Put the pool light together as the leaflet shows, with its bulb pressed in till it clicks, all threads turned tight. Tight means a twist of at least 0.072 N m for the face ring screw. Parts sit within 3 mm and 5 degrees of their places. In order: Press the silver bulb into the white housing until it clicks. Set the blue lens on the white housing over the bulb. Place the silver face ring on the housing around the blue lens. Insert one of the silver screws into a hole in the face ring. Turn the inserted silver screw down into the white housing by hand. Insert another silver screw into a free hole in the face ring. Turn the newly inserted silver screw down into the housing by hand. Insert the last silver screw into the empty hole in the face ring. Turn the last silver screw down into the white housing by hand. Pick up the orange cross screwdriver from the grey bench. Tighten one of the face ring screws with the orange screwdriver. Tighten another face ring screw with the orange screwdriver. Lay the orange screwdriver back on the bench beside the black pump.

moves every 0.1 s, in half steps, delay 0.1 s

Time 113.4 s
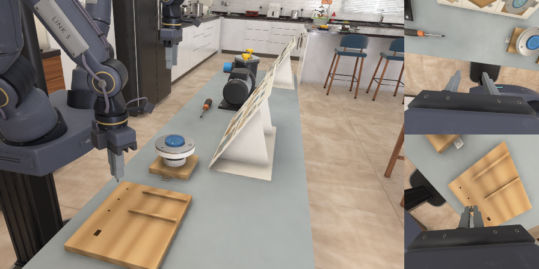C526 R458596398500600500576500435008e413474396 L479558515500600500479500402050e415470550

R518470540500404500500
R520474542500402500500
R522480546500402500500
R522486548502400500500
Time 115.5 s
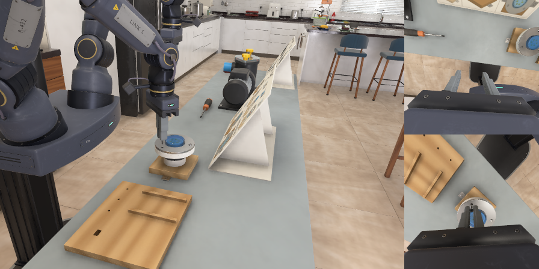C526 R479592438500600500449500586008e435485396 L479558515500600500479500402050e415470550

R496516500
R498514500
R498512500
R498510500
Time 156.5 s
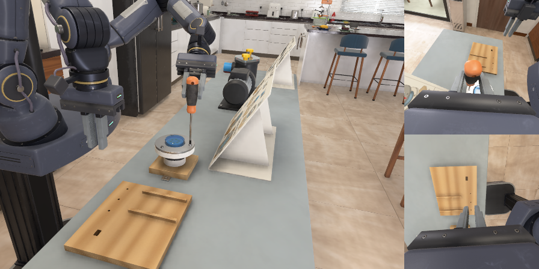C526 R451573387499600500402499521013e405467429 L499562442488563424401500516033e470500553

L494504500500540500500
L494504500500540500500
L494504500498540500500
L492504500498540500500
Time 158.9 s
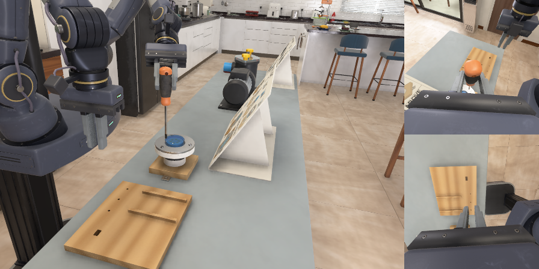C526 R451573388499600500402499521013e405467429 L482555437506563423400500492033e454484548

L490522500500484500500
hold
hold
L498498500500500500500
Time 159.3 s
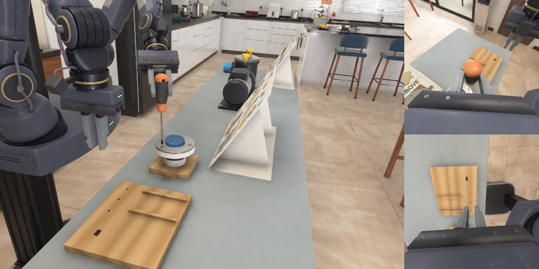C526 R452573387499600500402499521013e405467429 L479559436518563425403500476033e449478542

L498498500
L498500500
L498504502500496500500
L496506502500492500500
L496508502
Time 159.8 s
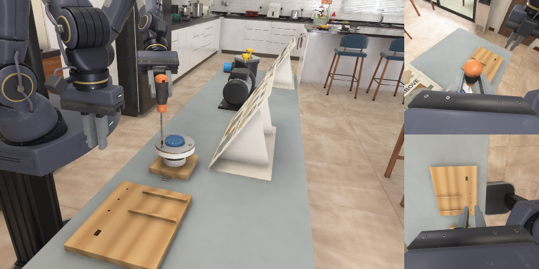C526 R451573387499600500402499521013e405467429 L479560436520563425403500474033e448478541

L498508502
L500510502
L498508500
hold
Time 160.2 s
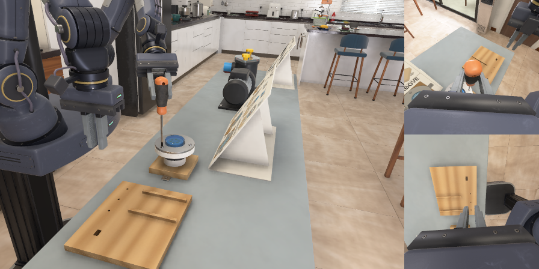C526 R451573388499600500402499521013e405467429 L479562437521563425404500473033e448477540

hold
L496508498500516500500
L496508498500532500500
L496508500500538502500
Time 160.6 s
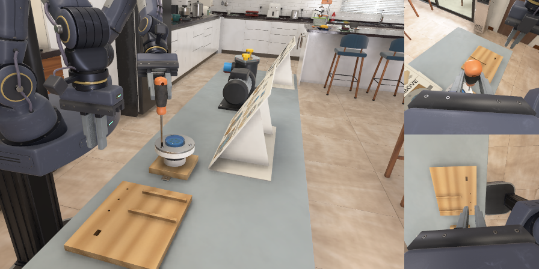C526 R451573387499600500402499521013e405467429 L479562436518563425403501477033e450479541

L496508502500540500500
L494508502500540500500
L494508500500540500500
L494508500500540500500
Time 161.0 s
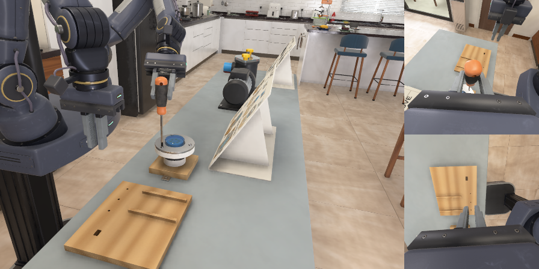C526 R451573387499600500402499521013e405467429 L479562436496563423400500505033e463492551

L494506500500540500500
L494506502500538500500
L494506502500538500500
L494506502500540500500
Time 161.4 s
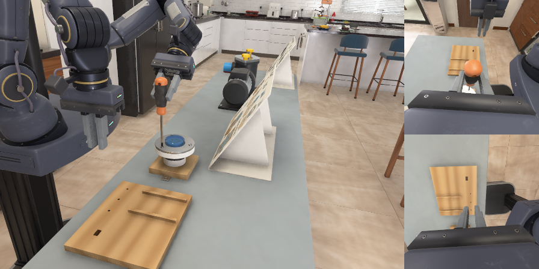C526 R451573387499600500402499521013e405467429 L478562437472563428407500536033e473503552

L492506502500544498500
L492506502500542500500
L494506502500538500500
L494506502498526500500
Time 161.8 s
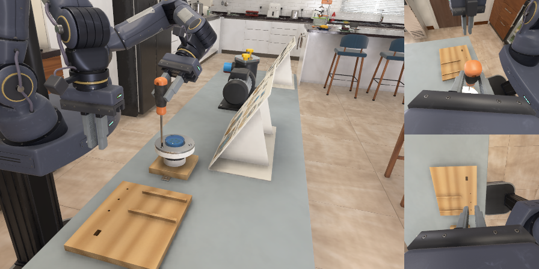C526 R451573387499600500402499521013e405467429 L478562437453563439420499560033e480511547

hold
hold
L496506500500504500500
hold
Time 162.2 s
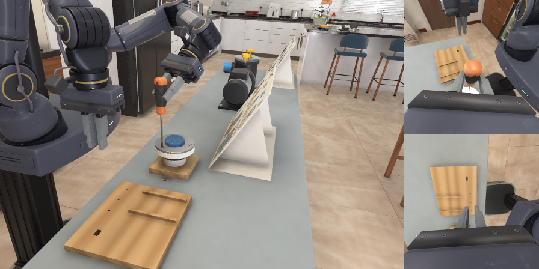C526 R451573388499600500402499521013e405467429 L478562437449563442425500566033e482514544

hold
L496484500
L496462502500498500500
L502450516500476500500
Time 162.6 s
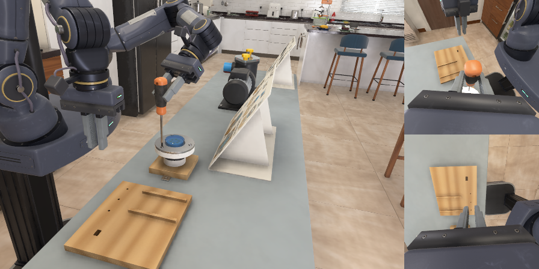C526 R452574387499600500402499521013e405467429 L478561437449563442425500566033e482514544

L510464536500452500500
L514484548498436500500
L518494552500426500500
L520500554500424500500
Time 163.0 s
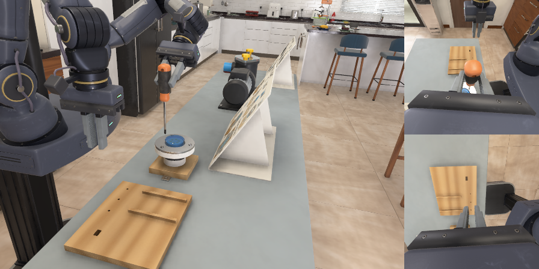C526 R451573388499600500402499521013e405467429 L480554444474563427406500534033e470502556

L520504554500426500500
L516520546500440500500
L510532532500460500500
L506524518500478500500
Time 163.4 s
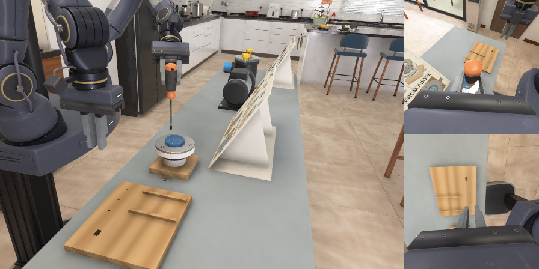C526 R451573388499600500402499521013e405467429 L484557455511563423401500486033e447487563

hold
hold
hold
hold
L498504500500502500500
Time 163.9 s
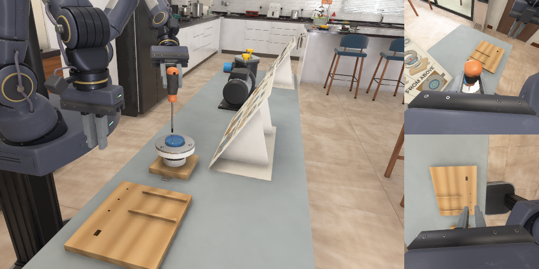C526 R451573388499600500402499521013e405467429 L485559456516563424402500479033e445485562

L496508502500504500500
L498508502
L498508500
L498508498
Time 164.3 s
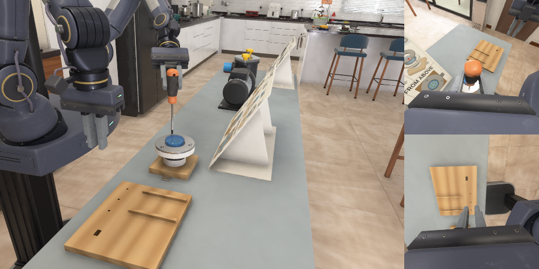C526 R451573388499600500402499521013e405467429 L485561457514563424402500481033e446486563

L496508500
L498508500
hold
hold
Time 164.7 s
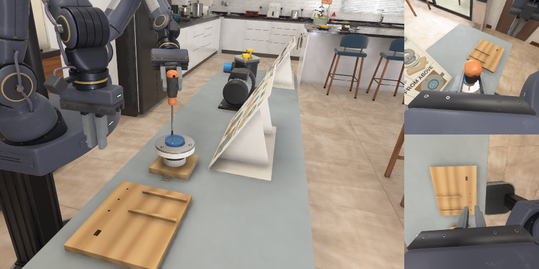C526 R451573388499600500402499521013e405467429 L485561457515563424402500481033e447487563

hold
L496508500500516500500
L494508500500532500500
L496508500500538500500
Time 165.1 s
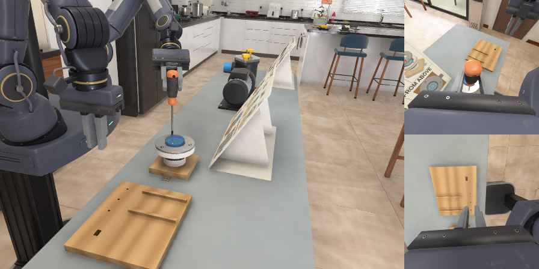C526 R451573387499600500402499521013e405467429 L485561456509563423401500489033e449489564

L494508500502540500500
L494508500500540498500
L494508500500540498500
L494506500500538500500
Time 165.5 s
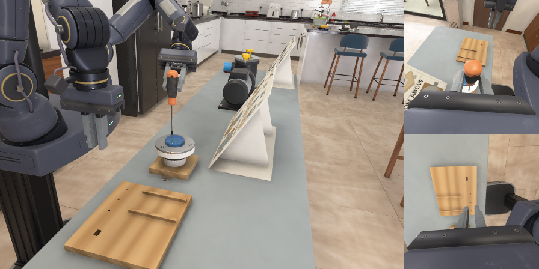C526 R451573388499600500402499521013e405467429 L484562457486563424402500518033e458499568

L494506500500538500500
L494506500500540498500
L494506500500542498500
L494506500500542498500
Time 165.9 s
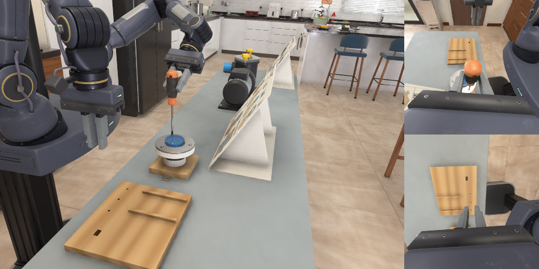C526 R451573388499600500402499521013e405467429 L484562457465563431411500545033e467507566

L494506500500540500500
L494506502498540500500
L492506502498540498500
L492506500500528500500
